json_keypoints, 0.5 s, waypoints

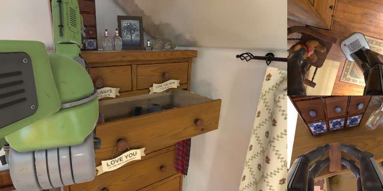R 619 139 1615, 65 40 -64, 52 -85 0, 17, tips 19 -17 146, 18 17 146, -18 19 147, -18 -19 147. L 335 211 1087, 10 -6 -99, -56 -83 -1, 126, tips 18 74 147, 18 -74 147, -18 -74 147, -18 74 147. Camera -129 -388 1608, 93 25 -28, 26 -96 1
{"right": {"points": [540.6, 90.7, 1692.0, 609.4, 154.5, 1614.8, 628.9, 122.6, 1615.0], "thumb": [18.8, -16.6, 146.4], "index": [18.4, 16.8, 146.4], "middle": [-18.4, 19.4, 147.0], "ring": [-18.4, -19.3, 147.0]}, "left": {"points": [323.7, 217.7, 1206.1, 294.1, 150.2, 1086.5, 376.2, 271.0, 1087.3], "thumb": [18.4, 74.0, 146.6], "index": [18.4, -74.1, 146.5], "middle": [-18.4, -74.1, 146.5], "ring": [-18.4, 74.1, 146.5]}}

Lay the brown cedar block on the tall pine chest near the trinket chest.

{"right": {"points": [542.8, 89.7, 1670.2, 611.4, 153.5, 1592.9, 631.1, 121.4, 1593.1], "thumb": [18.8, -16.8, 146.5], "index": [18.4, 16.9, 146.3], "middle": [-18.4, 0.4, 140.0], "ring": [-18.4, -0.2, 140.1]}, "left": {"points": [323.8, 217.9, 1206.0, 294.3, 150.4, 1086.4, 376.4, 271.2, 1087.2]}}
